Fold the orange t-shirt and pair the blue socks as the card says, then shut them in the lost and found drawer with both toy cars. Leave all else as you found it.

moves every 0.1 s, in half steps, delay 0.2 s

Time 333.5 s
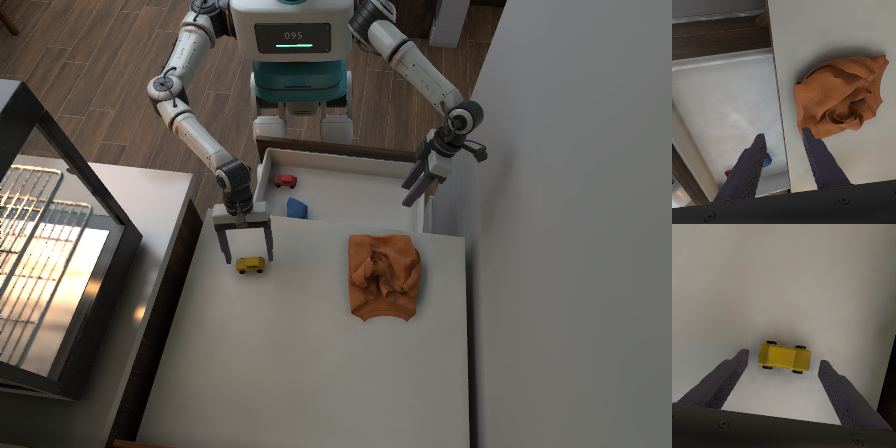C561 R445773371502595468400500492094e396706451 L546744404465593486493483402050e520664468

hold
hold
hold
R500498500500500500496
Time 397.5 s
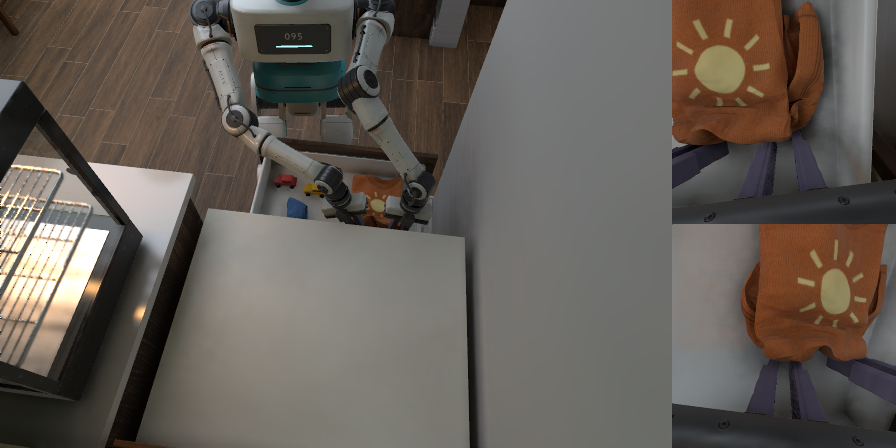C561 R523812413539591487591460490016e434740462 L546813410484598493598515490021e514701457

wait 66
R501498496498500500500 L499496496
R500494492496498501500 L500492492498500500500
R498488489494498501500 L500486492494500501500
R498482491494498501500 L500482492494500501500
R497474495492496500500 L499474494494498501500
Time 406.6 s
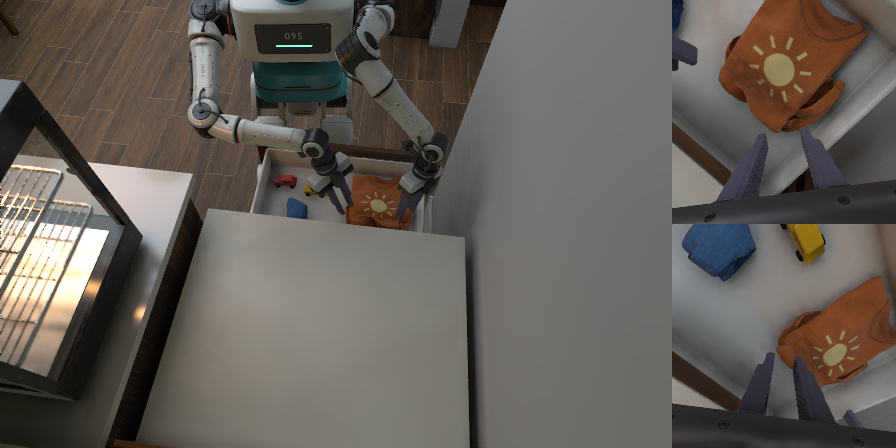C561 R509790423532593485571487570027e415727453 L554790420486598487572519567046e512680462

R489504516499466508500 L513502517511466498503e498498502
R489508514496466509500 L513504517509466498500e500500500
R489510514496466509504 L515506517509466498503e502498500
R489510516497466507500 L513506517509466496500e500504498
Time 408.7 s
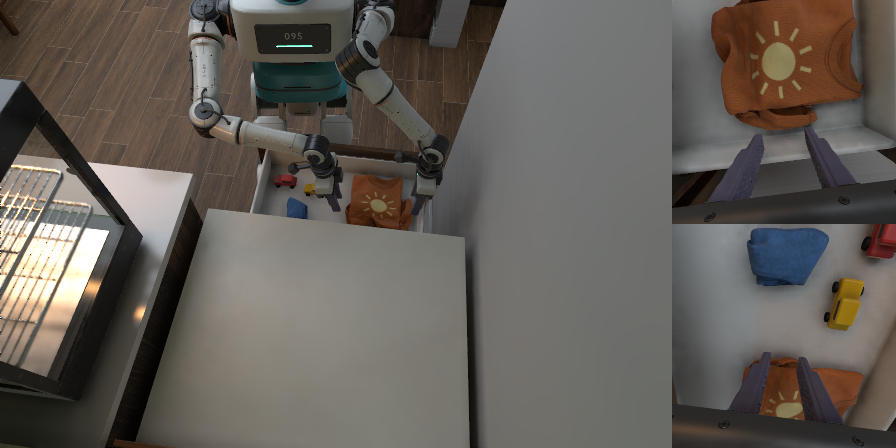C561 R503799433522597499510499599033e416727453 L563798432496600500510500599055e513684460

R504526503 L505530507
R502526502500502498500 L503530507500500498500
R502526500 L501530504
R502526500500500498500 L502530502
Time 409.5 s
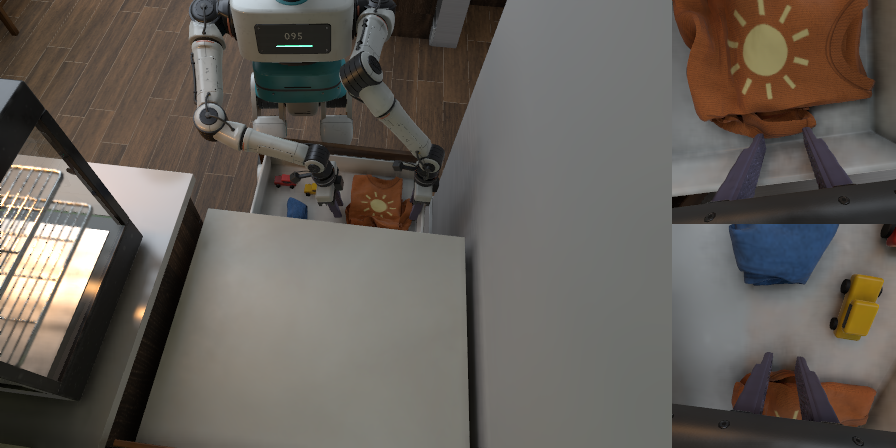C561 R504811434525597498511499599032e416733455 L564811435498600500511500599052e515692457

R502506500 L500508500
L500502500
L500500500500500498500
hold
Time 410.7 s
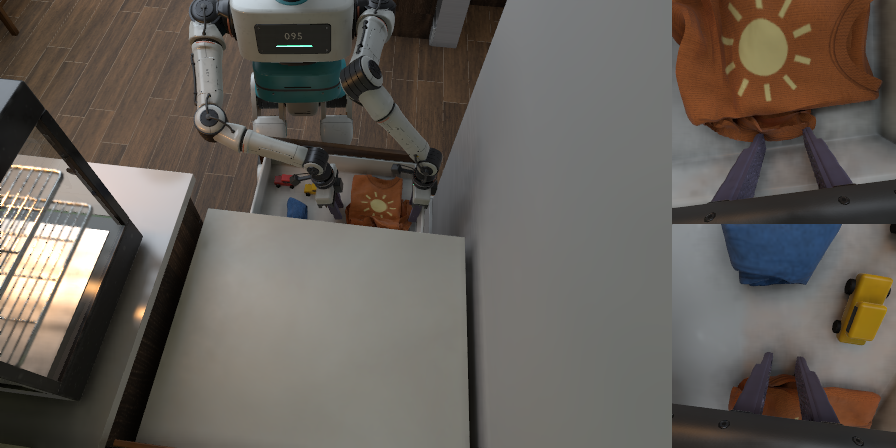C561 R505813434526597498511500599032e416735456 L564814435499600500511500599052e515695457

R511500498498500498500 L487500502502500513500
R513500498499500496500 L487500502502500513500
R512500500 L487500502502500513500
R512500500500500498500 L486500499500500512500
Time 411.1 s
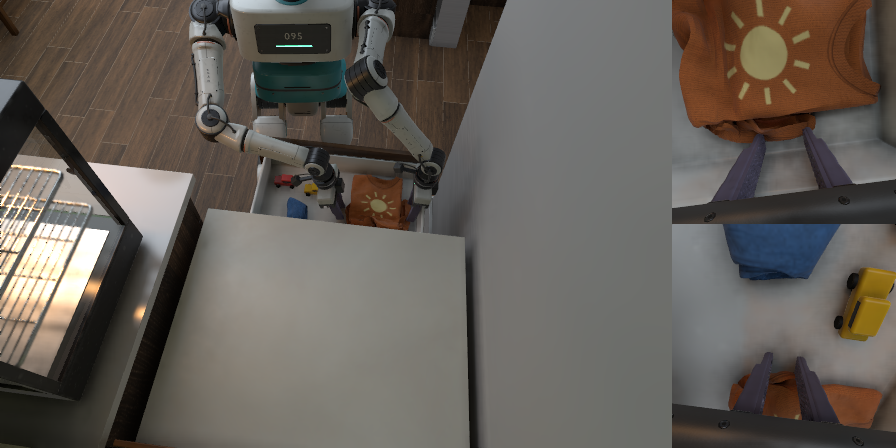C561 R506813433527596497511500599032e417735456 L562814435492600501511500599052e519694456

R513500498501500496497 L486500501500500512500
R511500498 L486498501502498513500e509510498
R511500498498500498500 L486498501502500513500e507514497
R513500498499500496500 L486500501502500513500e507514497
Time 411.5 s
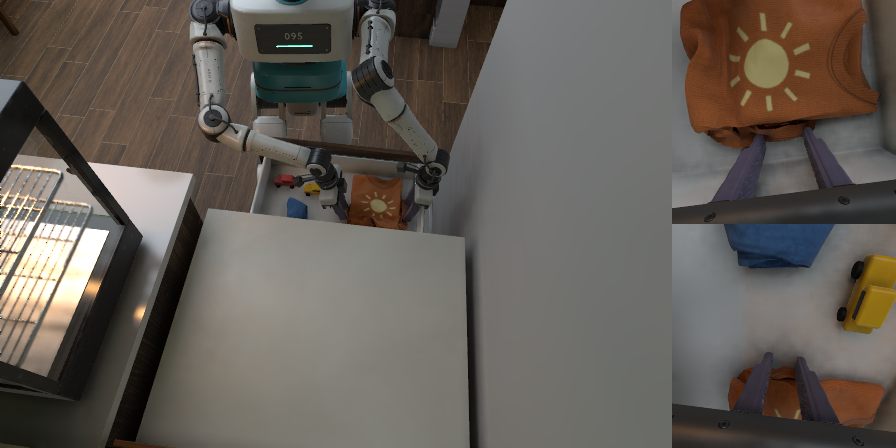C561 R509813433530595498511499599032e418736456 L559814435483599501511501599052e523694456

R513500498499500496500 L486500501502500513500e509512498
R511500498499500496500 L484500501502500513500e509514498
R510500500 L486498501500500512500e507516497
R508500500500500498500 L487500502500500510500e500516498
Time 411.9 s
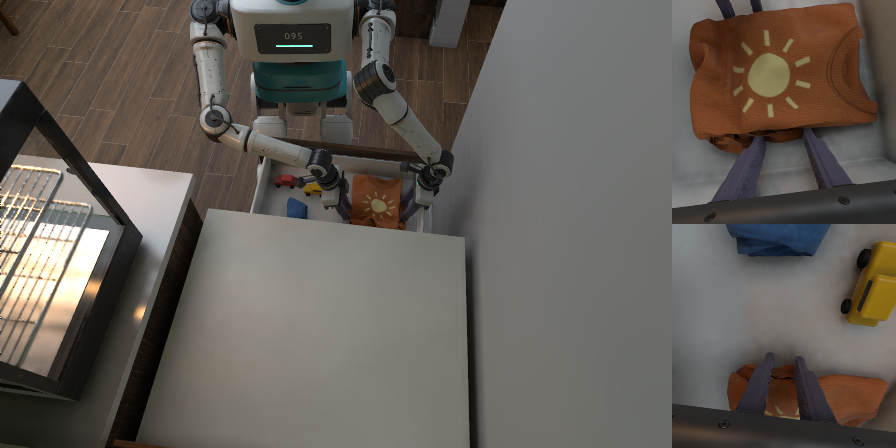C561 R512813433532595497511500599029e419736457 L556814436474596502511500599052e524697455

R508500500500500498500 L492500500501500506500e502512498
L494500501501500504500e500504500
Le500502500
hold
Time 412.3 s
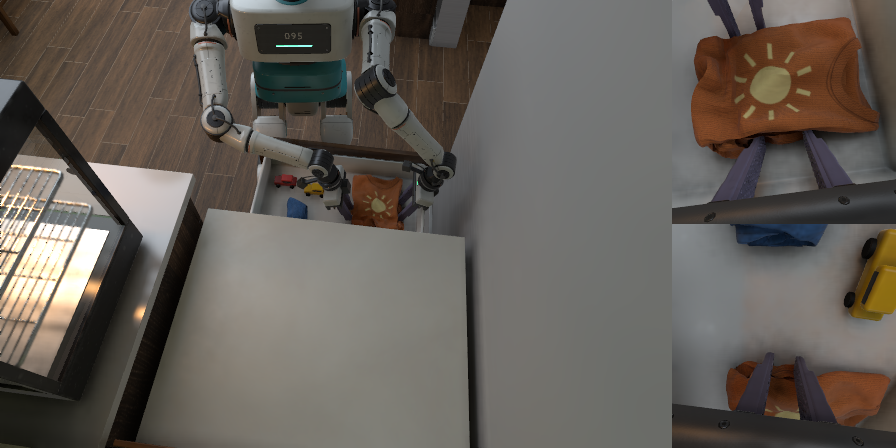C561 R513813433534594497511499599029e420737457 L553814436467594503511501599052e524700455

hold
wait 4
R498500502 L502500498
R496498501 L504498499498500498500
R494496501 L506496499
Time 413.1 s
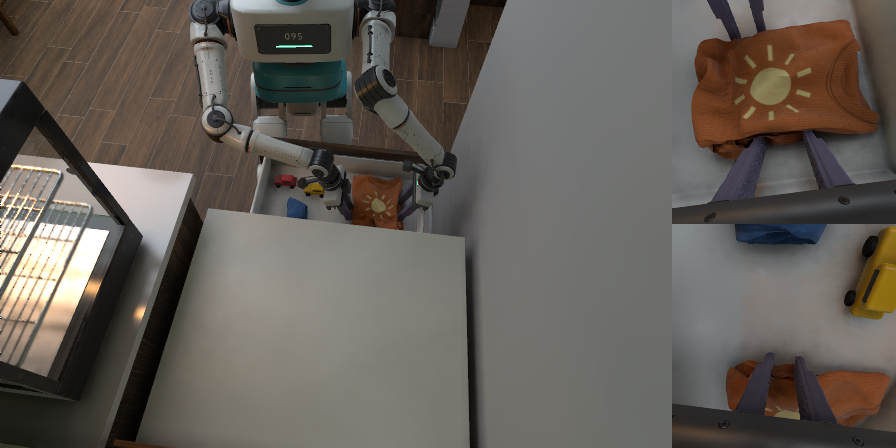C561 R514813433534594497511499599029e420737457 L553813436466594503511501599052e524700455

R489492502 L509492498500500498500
R487490502 L511488498501500496500
R486488499 L511486498499500494500
R486482501 L513482498500500492500
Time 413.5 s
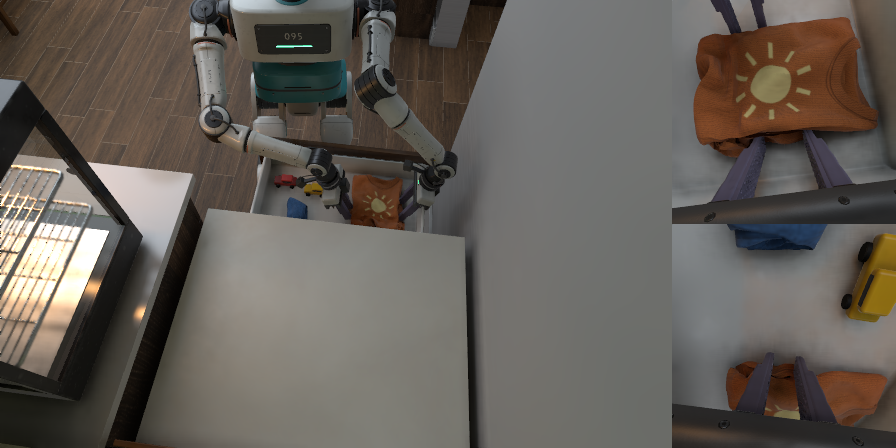C561 R512812433534594497511500599029e417736457 L555812435467595503511501599052e524699455

R486476501 L514478499500500492500
R486472501 L510474500499500494500
R485470503 L508472501499500494500
R485466503 L506466503499500494500
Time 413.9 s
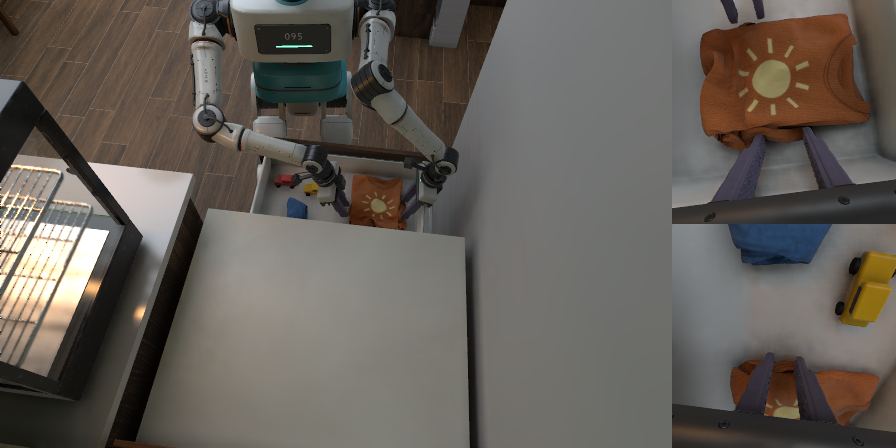C561 R509809433534594497511500599029e414735456 L557809435472596502511501599052e522697456

R487460506 L506460503499500494500
R487458506 L506456503499500494500
R486454508 L503454505501500494497
R484452511 L501452506
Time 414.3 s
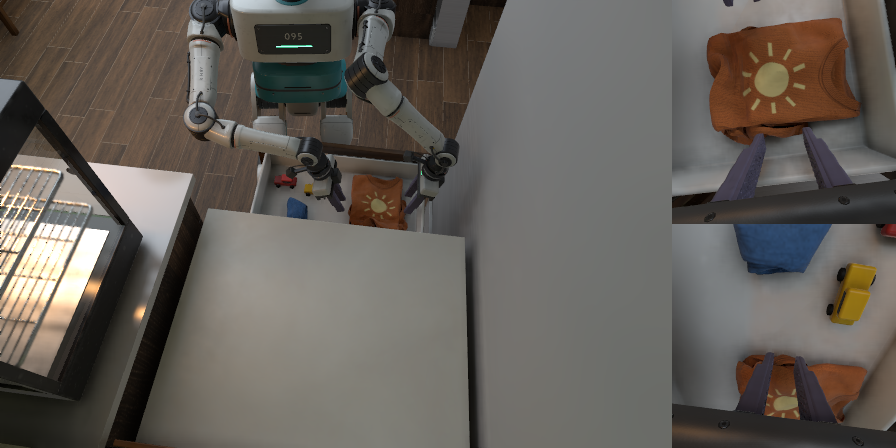C561 R506801434534594497511500599029e410731454 L559801436477597501511501599052e518691457

R481452517 L500452508
R479450523 L499450514
R481450527 L497450516500500500495e495456515
R483460523 L495460513e501454516
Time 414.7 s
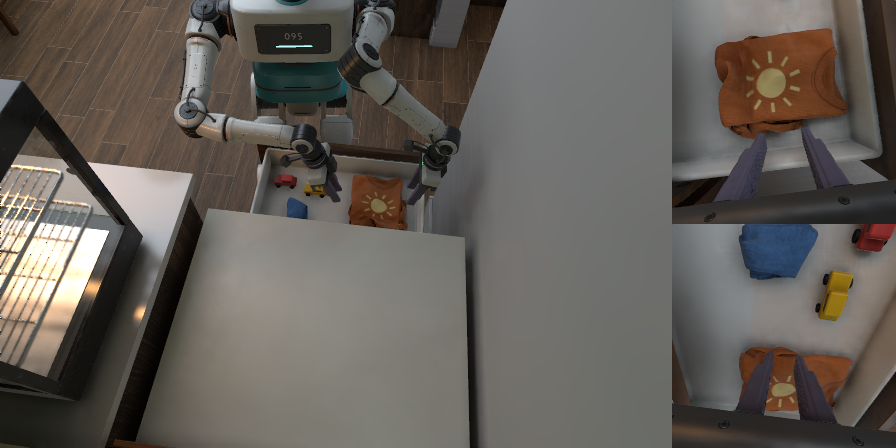C561 R502791437534594497511500599029e405726453 L559791437480598501510501599049e513685460

R489472516 L496472509e504466513
R494486509 L499486504
L500496502
R500500500
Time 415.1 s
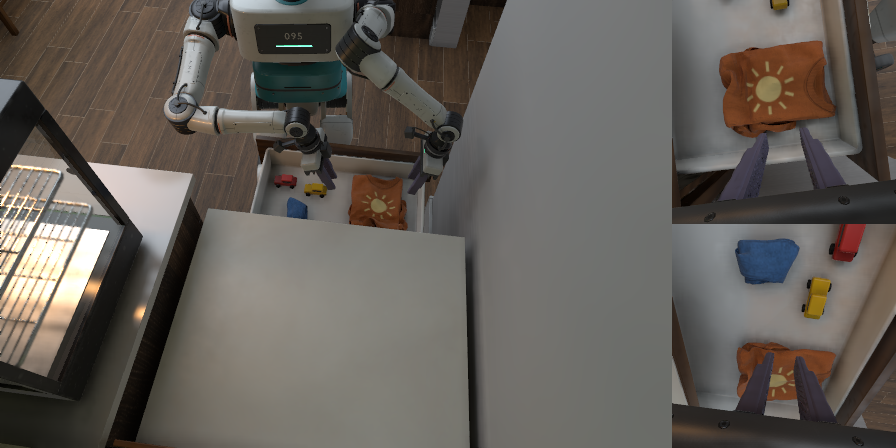C561 R499782441534594496511500599029e401722452 L559782440480598501511501599044e513677463

hold
R502500502500500498496 L500500500500500500503
R503496517 L500496500
R506494534500500500487 L502492502500500502507
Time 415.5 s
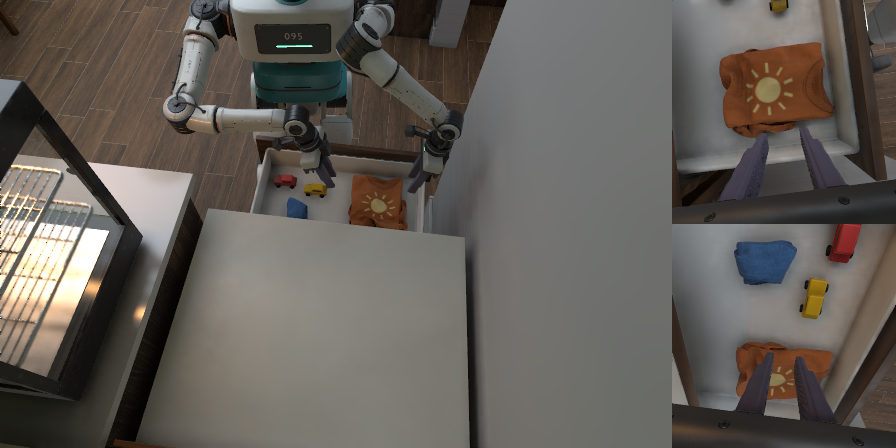C561 R498781442534594497511499599029e401722452 L559781440480598501510501599044e513676463

R511490551 L501488504
R514488564500500500493 L503486507502500502507
R514488568 L501482506
R514490566500500500492 L501482506500500502505
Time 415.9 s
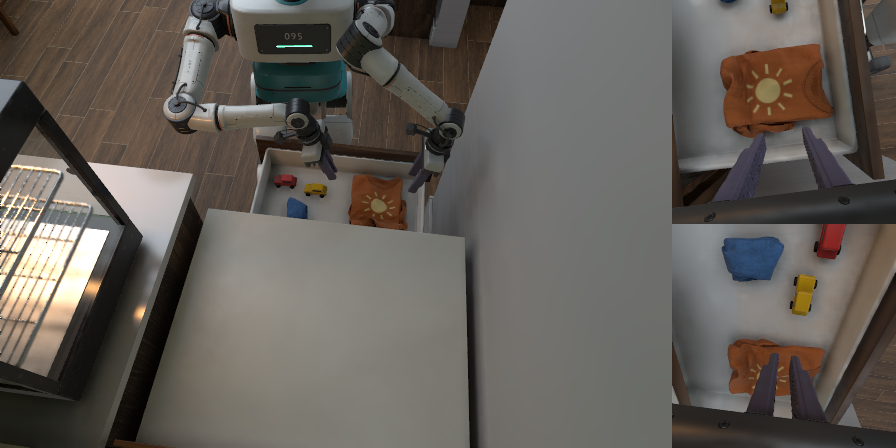C561 R500780449534594497511499599016e401722452 L559780441479598501510501599051e513675463

R514494564 L503482507
R514496564 L503482507500502502507
R514500566 L502480509
R514502566 L502480511502500502508
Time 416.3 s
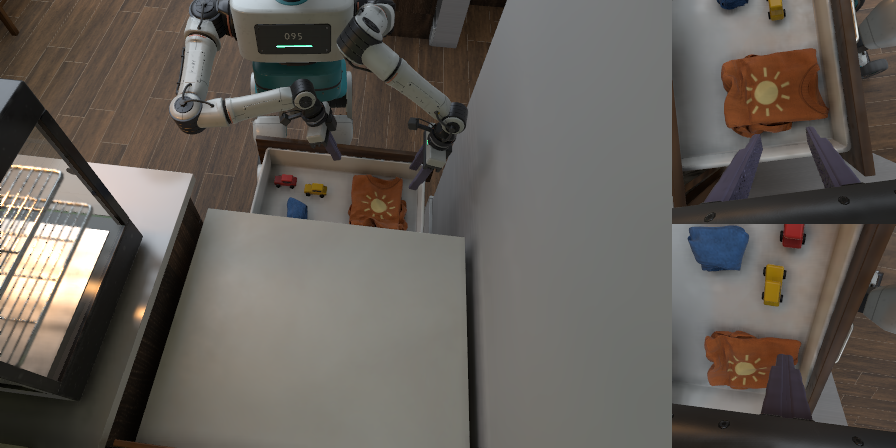C561 R503778463535594496511500599000e406721452 L559776442478597501510501599062e513673464

R514502564 L502480509
R515502562 L504478509500500500507
R512504553 L502478509500500502500
R510508543 L502480509502500502507
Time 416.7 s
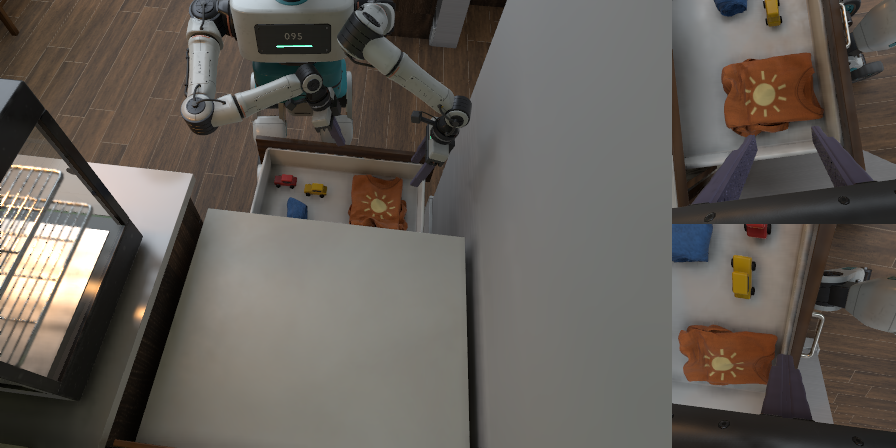C561 R506778477535594496511500599000e413722452 L560772444476597502511501599077e513671466

R507514528 L503484507
R505522519 L501484506500500500505
R504530511 L501486506e504482509
R503536507 L503488505500500500503e508480510
